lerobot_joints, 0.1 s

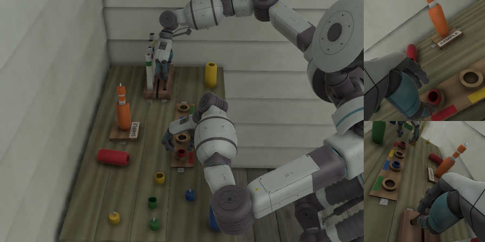R joints -31 119 47 68 148 -67 -83, 784 -536 117, 0 1 -100, 33 94 1, 6, tips 22 43 152, 34 68 155, 9 70 154. L joints 107 27 -79 117 39 -95 82, 689 -64 73, 2 -2 -100, -100 2 -2, 47, tips 22 -24 153, 34 -92 155, 9 -91 154. Torso joints 310. Base. Camera 625 1314 1240, 3 -80 -60, -100 -4 0
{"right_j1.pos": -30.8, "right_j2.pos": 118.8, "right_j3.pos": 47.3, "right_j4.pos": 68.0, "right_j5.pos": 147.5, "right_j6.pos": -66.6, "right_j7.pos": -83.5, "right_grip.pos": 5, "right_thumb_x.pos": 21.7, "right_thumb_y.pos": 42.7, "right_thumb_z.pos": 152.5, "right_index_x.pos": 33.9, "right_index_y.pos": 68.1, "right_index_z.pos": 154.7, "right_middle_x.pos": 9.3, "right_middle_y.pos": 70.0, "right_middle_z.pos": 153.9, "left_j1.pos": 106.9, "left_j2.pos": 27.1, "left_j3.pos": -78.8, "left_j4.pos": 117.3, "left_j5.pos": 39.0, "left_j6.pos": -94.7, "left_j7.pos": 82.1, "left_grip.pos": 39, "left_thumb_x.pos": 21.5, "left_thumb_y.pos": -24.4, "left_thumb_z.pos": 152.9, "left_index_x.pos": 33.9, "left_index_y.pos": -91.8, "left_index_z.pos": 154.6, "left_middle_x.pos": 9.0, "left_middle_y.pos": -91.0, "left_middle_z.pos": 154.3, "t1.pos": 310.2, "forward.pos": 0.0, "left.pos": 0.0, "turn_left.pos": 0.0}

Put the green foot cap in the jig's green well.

{"right_j1.pos": -27.2, "right_j2.pos": 117.9, "right_j3.pos": 46.2, "right_j4.pos": 73.1, "right_j5.pos": 145.2, "right_j6.pos": -64.1, "right_j7.pos": -78.2, "right_grip.pos": 0, "right_thumb_x.pos": 22.7, "right_thumb_y.pos": 53.3, "right_thumb_z.pos": 149.5, "right_index_x.pos": 32.9, "right_index_y.pos": 62.6, "right_index_z.pos": 153.0, "right_middle_x.pos": 8.3, "right_middle_y.pos": 65.0, "right_middle_z.pos": 152.4, "left_j1.pos": 107.7, "left_j2.pos": 33.7, "left_j3.pos": -78.3, "left_j4.pos": 118.3, "left_j5.pos": 42.1, "left_j6.pos": -86.7, "left_j7.pos": 73.5, "left_grip.pos": 40, "left_thumb_x.pos": 21.6, "left_thumb_y.pos": -24.9, "left_thumb_z.pos": 153.0, "left_index_x.pos": 33.7, "left_index_y.pos": -92.2, "left_index_z.pos": 154.3, "left_middle_x.pos": 9.0, "left_middle_y.pos": -91.0, "left_middle_z.pos": 154.2, "t1.pos": 309.3, "forward.pos": 0.0, "left.pos": 0.0, "turn_left.pos": 0.0}
